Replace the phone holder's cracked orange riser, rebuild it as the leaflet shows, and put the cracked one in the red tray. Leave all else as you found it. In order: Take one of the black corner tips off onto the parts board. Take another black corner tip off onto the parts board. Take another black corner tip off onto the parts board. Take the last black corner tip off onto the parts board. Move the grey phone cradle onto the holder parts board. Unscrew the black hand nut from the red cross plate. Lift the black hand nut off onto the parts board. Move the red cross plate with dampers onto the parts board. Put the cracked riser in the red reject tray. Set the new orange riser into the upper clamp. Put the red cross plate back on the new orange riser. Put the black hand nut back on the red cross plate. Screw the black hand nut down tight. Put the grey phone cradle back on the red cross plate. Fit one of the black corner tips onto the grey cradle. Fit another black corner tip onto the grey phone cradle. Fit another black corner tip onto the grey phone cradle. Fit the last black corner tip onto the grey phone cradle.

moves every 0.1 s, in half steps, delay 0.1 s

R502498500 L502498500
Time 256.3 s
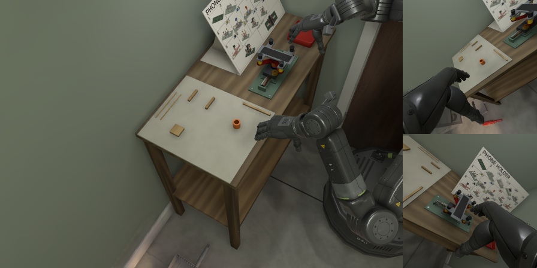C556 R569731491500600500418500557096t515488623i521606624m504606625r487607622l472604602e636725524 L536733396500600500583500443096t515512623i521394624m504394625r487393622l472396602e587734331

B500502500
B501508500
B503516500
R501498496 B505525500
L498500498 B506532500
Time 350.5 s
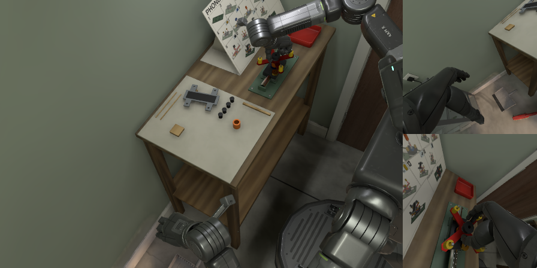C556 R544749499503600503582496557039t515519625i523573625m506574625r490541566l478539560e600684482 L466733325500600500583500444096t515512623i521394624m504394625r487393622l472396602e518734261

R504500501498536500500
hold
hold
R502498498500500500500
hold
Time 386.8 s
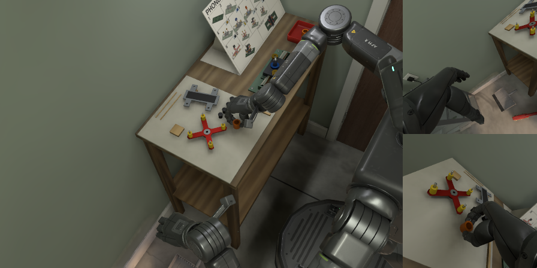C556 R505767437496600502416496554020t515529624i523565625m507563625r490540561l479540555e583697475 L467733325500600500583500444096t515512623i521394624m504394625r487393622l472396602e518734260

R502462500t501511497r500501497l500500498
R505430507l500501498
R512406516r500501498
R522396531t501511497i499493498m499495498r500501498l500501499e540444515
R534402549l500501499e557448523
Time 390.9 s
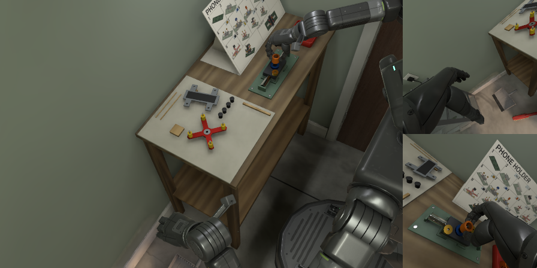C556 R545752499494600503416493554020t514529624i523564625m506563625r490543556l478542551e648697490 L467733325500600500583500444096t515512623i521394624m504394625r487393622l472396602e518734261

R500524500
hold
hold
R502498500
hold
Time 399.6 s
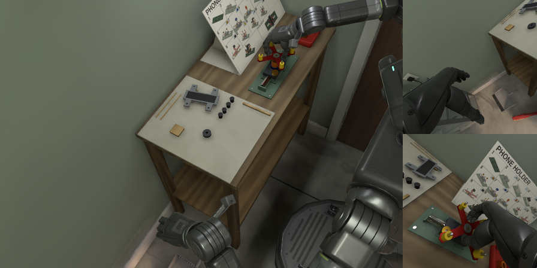C556 R544748499497600502416496554037t515520624i523572625m507572625r490542556l478542551e645696490 L467733325500600500583500444096t515512623i521394624m504394625r487393622l472396602e518734261

hold
hold
hold
R500498500
R498498500
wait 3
R502506500502496502500e504496499
R500512500504494502500
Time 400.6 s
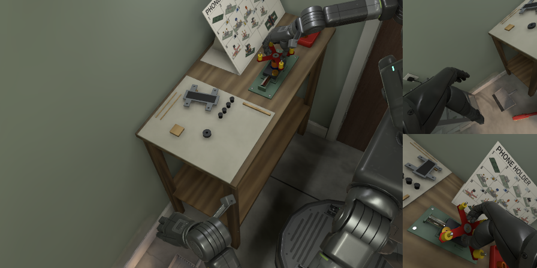C556 R544748499497600502416496554037t515520624i523572625m507572625r490542556l478542551e645696490 L467733325500600500583500444096t515512623i521394624m504394625r487393622l472396602e518734261

hold
hold
hold
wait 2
R502500498
R502504500
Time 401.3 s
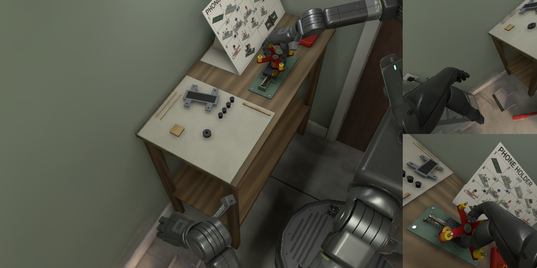C556 R544750499496600504414495551037t515520624i523572625m507572625r490542556l478542551e645696490 L467733325500600500583500444096t515512623i521394624m504394625r487393622l472396602e518734261

R502506500
R502504500
hold
hold
R500498500
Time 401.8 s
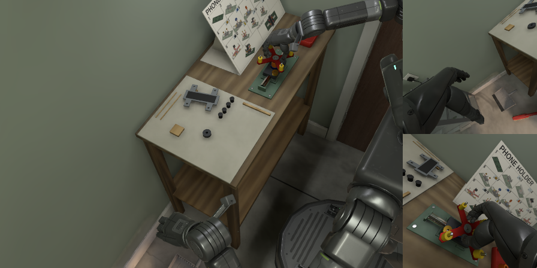C556 R544751499496600504414495551037t515520624i523572625m507572625r490542556l478542551e645696490 L467733325500600500583500444096t515512623i521394624m504394625r487393622l472396602e518734261

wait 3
R502502500
R502504500500502498500
R502508500
R500508500
hold
hold
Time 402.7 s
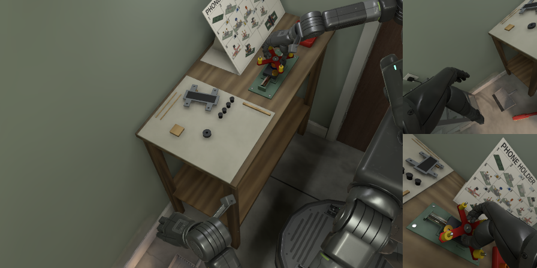C556 R544753499497600504415495552037t515520624i523572625m507572625r490542556l478542551e645697490 L467733325500600500583500444096t515512623i521394624m504394625r487393622l472396602e518734261

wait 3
Rt500509498i500496499m500495498
R500500500500498500500t501500500i500499500m500499500
Rt500499500i500501500m500501500
R502500500500500500500t500499500i500502500m500502500
R502500500i500502500
hold
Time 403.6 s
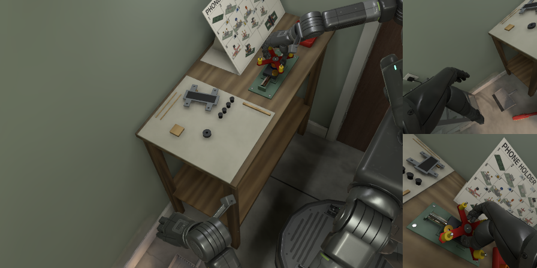C556 R544753499497600504415495552041t515518624i523574625m507574625r490542556l478542551e645697490 L467733325500600500583500444096t515512623i521394624m504394625r487393622l472396602e518734261

Rm499501500
R500494500
R500472500
R498442498
R491414491
R479404475r500498503l500499501e478464499 Le498500500
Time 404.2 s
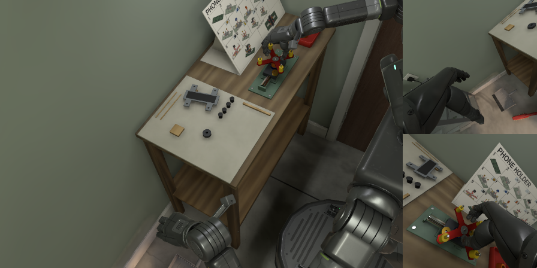C556 R543746499497600504415495552042t515518624i523575625m506575625r490542556l478542551e645696490 L467733325500600500583500444096t515512623i521394624m504394625r487393622l472396602e518734261

R454426450i501500500r500498506l501498505e446458499
R431460425500502500500e417464500
R417488411m500501500l501498504e402472498
R413496406r500500502l500499504e394472491
R415498409r500500502l500500504e395476485
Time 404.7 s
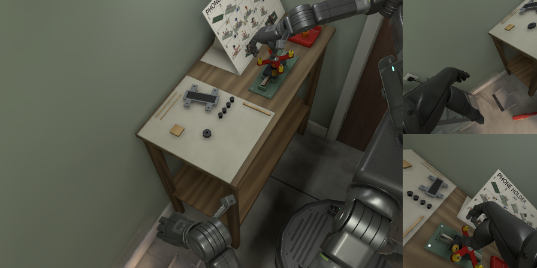C556 R529734484497600504415495553042t515518624i524575625m506575625r490540562l479539556e631688490 L467733325500600500583500444096t515512623i521394624m504394625r487393622l472396602e518734260

R417500409r500500502e390478476
R417500409498500502500r500500502e389482468
R415496407r500500502
R417498409498502502500
R417500409
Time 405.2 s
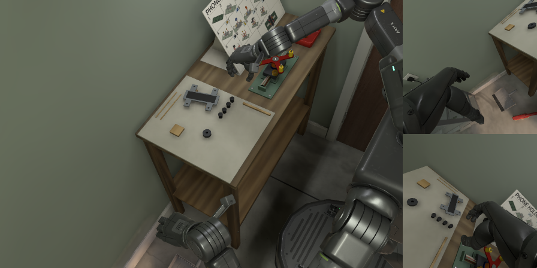C556 R508734461497600503415496553043t515518624i524575625m506576625r490540565l478539560e604682484 L467733325500600500583500444096t515512623i521394624m504394625r487393622l472396602e518734260

R417506409e397494438
R419518411e400504433
R428544420e411518436
R437568427e421538442
R445588439e430548445
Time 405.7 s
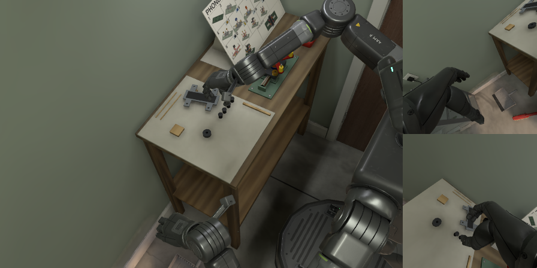C556 R488740440497600503416496554043t515518624i524575625m506576625r490540566l478539560e580683469 L466733325500600500583500444096t515512623i521394624m504394625r487393622l472396602e518734260

R454594448e442554450
R465586459e451552455
R474568468
R484538484
R497514494
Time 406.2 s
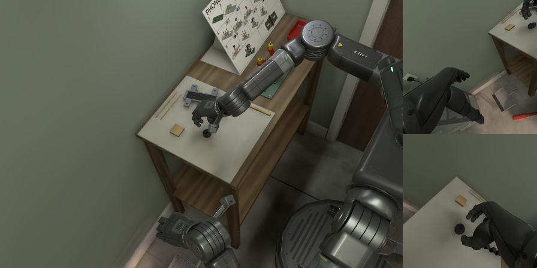C556 R478760429497600503416496554043t515518624i524575625m506576625r490540566l478539560e566695458 L466733325500600500583500444096t515512623i521394624m504394625r487393622l472396602e518734260

hold
hold
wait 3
R502498500
R502500500
R502512500
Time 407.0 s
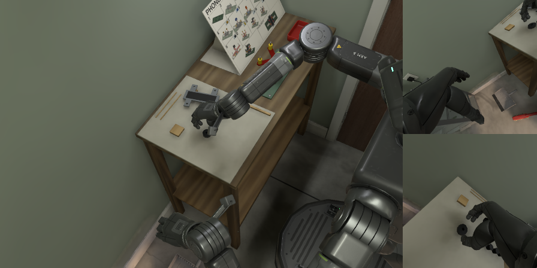C556 R477761429496600503416495554043t515518624i524575625m506576625r490540566l478539560e566696457 L467733325500600500583500444096t515512623i521394624m504394625r487393622l472396602e518734260

R500526500
R500534500
R502532500
R504522501498500500500
hold
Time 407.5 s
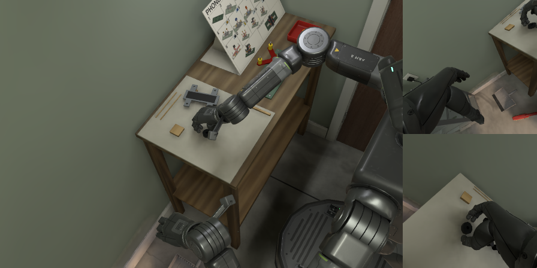C556 R477768429497600503416496554043t515518624i524575625m506576625r490540566l478539560e565700456 L466733325500600500583500444096t515512623i521394624m504394625r487393622l472396602e518734260

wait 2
R502498500
Rt500503500i500497500m500498500
Rt500508500i500492500m500492500
Rt500512500i500488500m500488500
Rt500511500i500489500m500488500
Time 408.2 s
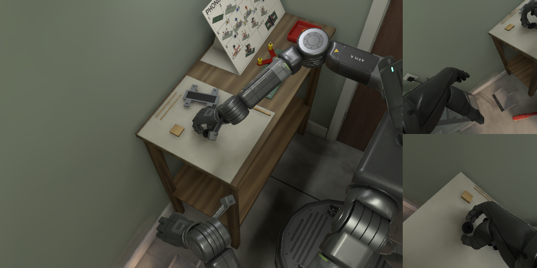C556 R477769429497600502416496554036t515521624i524572625m506573625r490540566l478539560e565701457 L467733325500600500583500444096t515512623i521394624m504394625r487393622l472396602e518734260

Rt500502500i500497500m500495500
Rt501505499i499498499m500499499
Rt501512496i499495498m500496497r500500497l501500497
Rt502518494i499492497m500494496
R502494500t501517495m500493497r500500497
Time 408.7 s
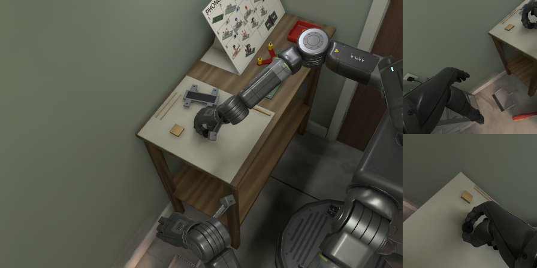C556 R477769429497600502416496554025t515526625i524566626m506566625r490540565l479539559e565701456 L467733325500600500583500444096t515512623i521394624m504394625r487393622l472396602e518734260

R502472500t501517495i498490497m500492497r500500497l501500498
R504444502l501501498e506464503
R513414512t502516496r500500497l500500498e511448509
R522394521r500501497l500500498e526438521
R530386530e535438529
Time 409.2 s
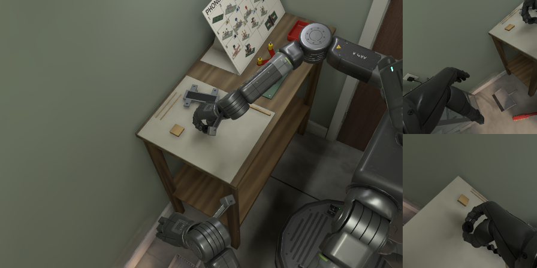C556 R478760429497600502416496554023t515527624i524566625m506566625r490540560l479540555e566695458 L466733325500600500583500444096t515512623i521394624m504394625r487393622l472396602e518734260

R538390537500496500500r500501498l500501498e544444536
R552408551500484500500e566452555
R564432565500472498500
R570460571500464500500m500492498r500501499l500501499
R570480571500460500500
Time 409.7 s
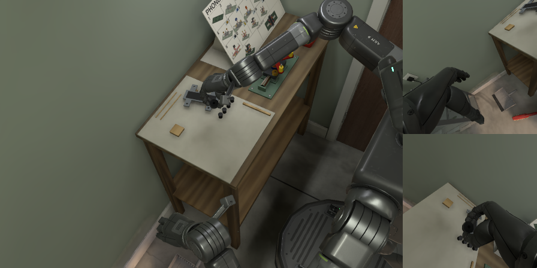C556 R488737440496600502411496546024t515527624i524565625m506565625r490541557l478541552e580683469 L467733325501600500582500443096t515512623i521394624m504394625r487393622l472396602e518734261

R568494569500458500500
R568498571500458498500t502517495r500501499l500501499e592520554
R568500571500458500500e591520546
R568498569498460500500
R568498569498460500500
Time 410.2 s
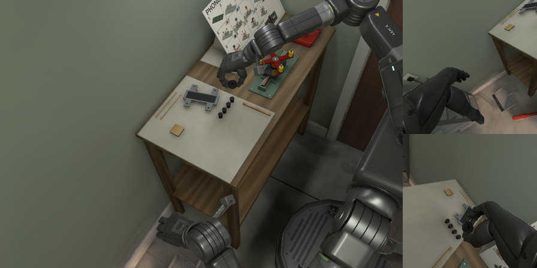C556 R504734457496600501401496513023t515527624i524565625m507565625r490542556l478542551e603687484 L467733325500600500583500443096t515512623i521394624m504394625r487393622l472396602e518734261

R568496569500458500500
R568498569500458500500
R568498569500458500500
R568500569500458500500e557520509
R568500571500458500500
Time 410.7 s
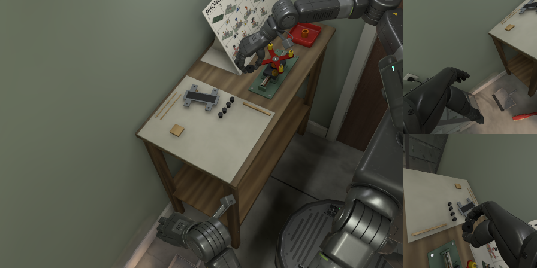C556 R520734473496600499402496479023t515527624i524565625m507565625r490543556l478542551e622694490 L467733325500600500583500444096t515512623i521394624m504394625r487393622l472396602e518734261

R568500569500458500500
R570502571500458498500
R570520571502460498500
R568538569500464500500
R555552555500476500500
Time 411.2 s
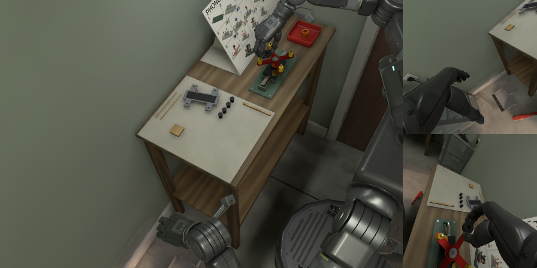C556 R536736490496600498415496447023t515527624i524565625m507565625r490543556l478542551e631699491 L467733325500600500583500444096t515512623i521394624m504394625r487393622l472396602e518734261

R537550539500486500500
R520534519
hold
hold
R500498498
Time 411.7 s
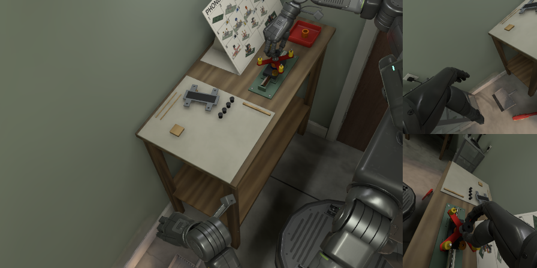C556 R545745499496600497422495437023t515527624i524565625m507565625r490543556l478542551e634704491 L467733326500600500583500444096t515512623i521394624m504394625r487393622l472396602e518734261

hold
hold
hold
R500506498500500498500
R500514498502500496500e498496500
R500518498
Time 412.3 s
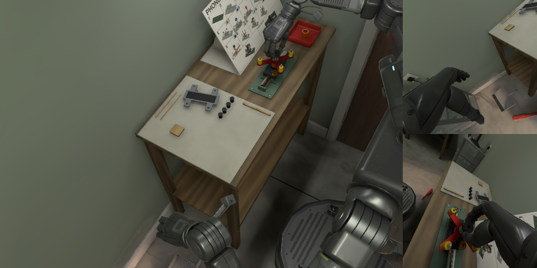C556 R544745499497600497422496437023t515527624i524565625m507565625r490543556l478542551e634704492 L467733325500600500583500444096t515512623i521394624m504394625r487393622l472396602e518734261

R502514498500500498500
hold
hold
Rt503518496i499491498m499492497
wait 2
R500500500
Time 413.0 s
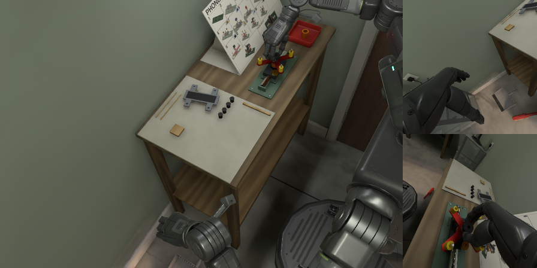C556 R544749499499600498422498437023t515526625i524565626m506565625r490543556l478542551e634704492 L467733325500600500583500444096t515512623i521394624m504394625r487393622l472396602e518734261

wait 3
R500500500500520502500
R502498500499544504500
R502498500501568504500
R502500500502584502500
R500500498500590502500e551482492
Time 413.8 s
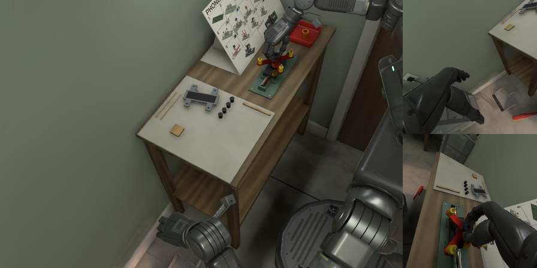C556 R544749499497600499409497458023t515527625i524565626m506564625r490543556l478542551e640704491 L467733325500600500583500444096t515512623i521394624m504394625r487393622l472396602e518734260

R500500498500590502500
R500498498500588502500
R500500498500590500500
R500500500500594500500
R498500500500600500500
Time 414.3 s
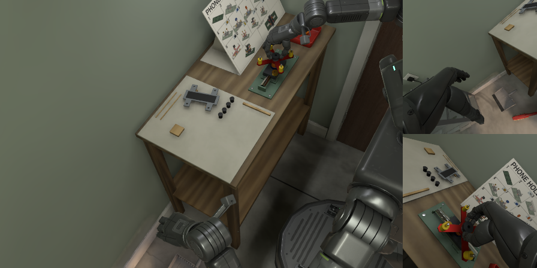C556 R544749499497600501405496530023t515527625i524565626m506565625r490543556l478542551e648700490 L467733325500600500583500444096t515512623i521394624m504394625r487393622l472396602e518734260

R498500500500608500500
R498500500500620500500
R500500502500630500500
R500500502500632500500e372494494
R500500500500632498500e369480483
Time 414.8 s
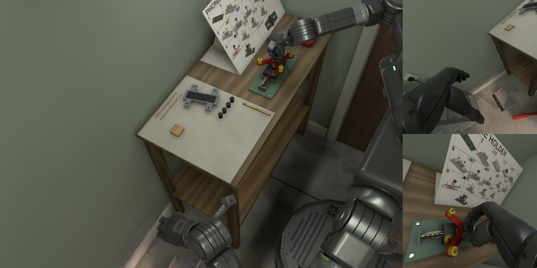C556 R544749499498600503468497595023t515527625i524565626m506565625r490543556l478542551e631700491 L467733325500600500583500444096t515512623i521394624m504394625r487393622l472396602e518734261

R500500500501632496500e375456472
R500502500499632496500e376432458
R502500500499632496500e389428450
R502500500500616498500e406442450
R502498500500588498500e434468461
